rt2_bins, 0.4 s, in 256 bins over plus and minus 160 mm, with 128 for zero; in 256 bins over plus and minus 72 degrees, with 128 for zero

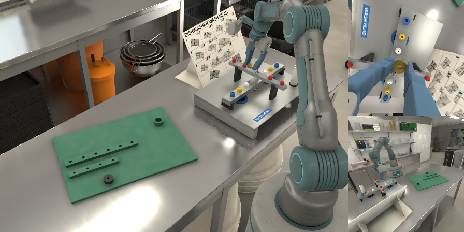R 681 -220 219, 15 6 -99, 93 33 16, 29. Base. Camera -402 640 1041, 69 -32 -64, -42 -91 1

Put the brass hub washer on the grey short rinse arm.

0 139 79 118 128 128 128 181 128 128 128
